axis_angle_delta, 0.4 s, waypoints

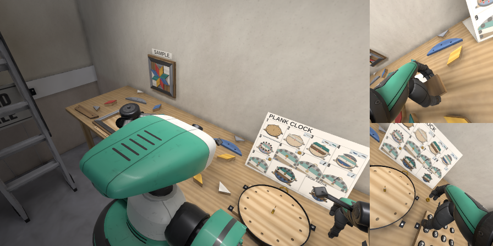R 399 -426 181, 0 0 -100, 100 2 0, 65, tips 15 7 125, 24 87 125, 6 87 125, -10 40 66, -22 40 59. L 472 116 81, 0 -1 -100, -95 -31 0, 51, tips 15 -9 124, 23 -75 125, 6 -74 125, -10 -43 56, -22 -41 51. Base. Camera -143 -274 764, 63 53 -57, 65 -76 2

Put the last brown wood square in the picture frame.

right position: 0.0 0.0 0.0; rotation: -0.95 0.26 -0.19 0.1; thumb: 0.0 0.0 0.0; index: 0.0 0.0 0.0; ring: 0.0 0.0 0.0; little: 0.0 0.0 0.0
left position: -2.4 15.1 0.7; rotation: 0.03 0.00 -1.00 4.6; gripper: 3.6; thumb: 0.1 -1.1 -0.1; index: 0.0 0.6 -0.1; middle: 0.1 0.6 -0.2; ring: 0.0 0.0 0.0; little: 0.0 0.0 0.0
base: 0.0 0.0 0.0
